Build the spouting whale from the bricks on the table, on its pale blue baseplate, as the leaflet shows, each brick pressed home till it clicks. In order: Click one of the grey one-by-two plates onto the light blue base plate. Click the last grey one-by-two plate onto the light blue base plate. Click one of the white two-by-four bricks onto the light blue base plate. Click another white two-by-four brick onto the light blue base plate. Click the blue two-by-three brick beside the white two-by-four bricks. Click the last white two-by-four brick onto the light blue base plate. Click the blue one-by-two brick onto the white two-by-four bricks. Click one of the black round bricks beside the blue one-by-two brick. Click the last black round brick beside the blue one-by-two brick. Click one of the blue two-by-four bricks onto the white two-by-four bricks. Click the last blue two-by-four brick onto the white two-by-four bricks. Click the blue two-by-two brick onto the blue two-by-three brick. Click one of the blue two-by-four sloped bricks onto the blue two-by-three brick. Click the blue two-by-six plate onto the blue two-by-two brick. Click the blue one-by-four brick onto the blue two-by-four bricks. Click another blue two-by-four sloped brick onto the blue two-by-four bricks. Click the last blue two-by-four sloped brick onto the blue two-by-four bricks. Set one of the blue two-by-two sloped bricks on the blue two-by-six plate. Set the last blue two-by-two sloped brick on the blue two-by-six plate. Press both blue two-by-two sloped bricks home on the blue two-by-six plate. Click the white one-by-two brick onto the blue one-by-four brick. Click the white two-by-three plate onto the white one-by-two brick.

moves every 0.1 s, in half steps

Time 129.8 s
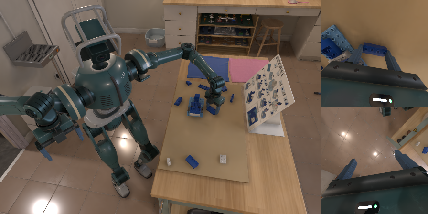C546 R407663356500600499574501567110e340631381 L567750476500600499561499421063e531684543

L498486501500504500500
L496470502500510500500
L491446505500528500500
L482432509501550502500
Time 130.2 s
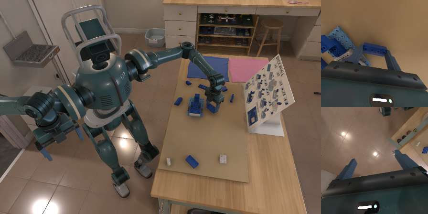C546 R408663356500600499574501567110e340631381 L566744477500600499553499415063e531683544

L476436514501570502500
L472456516500582500500
L471478517501588502500
L471492517499590503500
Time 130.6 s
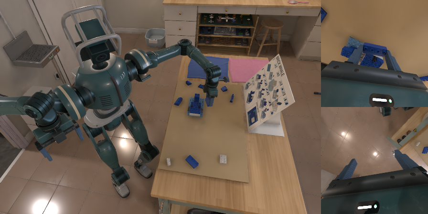C546 R407663356500600499574501567110e340631381 L560734480500600500498500400063e528680548

L471500517499590503500
L471500517500590500500
L470500515500590500500
L471500517498590501500
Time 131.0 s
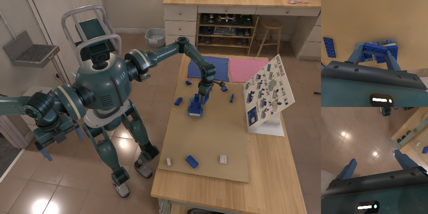C546 R407663356500600499574501567110e340631381 L554734484500600500437500423063e524679553

L471500517499590503500
L471500517499590503500
L472500516500588500500
Re500500500 L472500516500584500500e481500521
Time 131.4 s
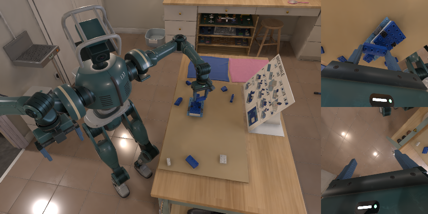C546 R408663356500600499574501567110e340631381 L547734488500600500402500478063e520677558

L478500514498572501500
L482502509499554503500
L489510505501532502500
L496514502500514500500
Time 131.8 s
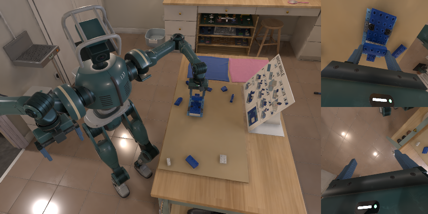C546 R407663356500600499574501567110e340631381 L544735490500600500402500519063e518677561

L499512503500504500500
L499504503500502500500
L500500500
hold
